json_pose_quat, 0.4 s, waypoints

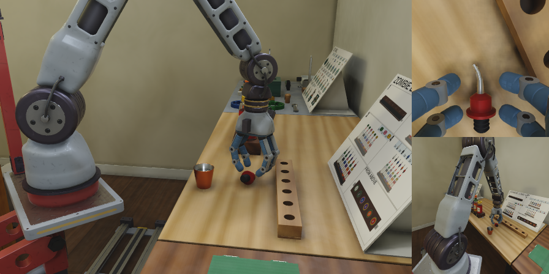R 730 -206 39, -2 -1 -100, 31 -95 0, 37, tips 18 -26 147, 18 26 147, -18 27 147, -18 -26 147. Base. Camera 148 -830 400, 54 78 -31, 82 -57 -1
{"arm": {"position": [0.730, -0.206, 0.039], "rotation": [0.002, 0.988, 0.155, -0.008], "gripper": 0.037, "thumb": [0.018, -0.026, 0.147], "index": [0.018, 0.026, 0.147], "middle": [-0.018, 0.027, 0.147], "ring": [-0.018, -0.026, 0.147]}, "base": [0.000, 0.000, 0.000]}

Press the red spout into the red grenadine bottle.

{"arm": {"position": [0.731, -0.207, 0.019], "rotation": [0.003, 0.988, 0.155, -0.007], "index": [0.018, 0.025, 0.147], "middle": [-0.018, 0.026, 0.147]}}
